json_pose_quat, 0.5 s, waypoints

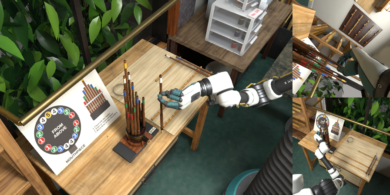R 575 -403 364, 70 -71 -10, 71 70 1, 3, tips 16 38 125, 24 56 125, 7 56 124, -10 43 56, -22 42 51. Base. Camera 920 168 1136, -29 -58 -76, -90 44 0
{"arm": {"position": [0.575, -0.403, 0.364], "rotation": [0.621, 0.288, 0.682, -0.258], "gripper": 0.003, "thumb": [0.016, 0.038, 0.125], "index": [0.024, 0.056, 0.125], "middle": [0.007, 0.056, 0.124], "ring": [-0.010, 0.043, 0.056], "little": [-0.022, 0.042, 0.051]}, "base": [0.000, 0.000, 0.000]}

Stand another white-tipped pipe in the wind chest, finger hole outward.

{"arm": {"position": [0.583, -0.406, 0.362], "rotation": [0.629, 0.283, 0.675, -0.263], "gripper": 0.000, "thumb": [0.016, 0.052, 0.120], "index": [0.022, 0.048, 0.122], "middle": [0.006, 0.050, 0.121], "ring": [-0.010, 0.044, 0.055], "little": [-0.021, 0.041, 0.052]}}
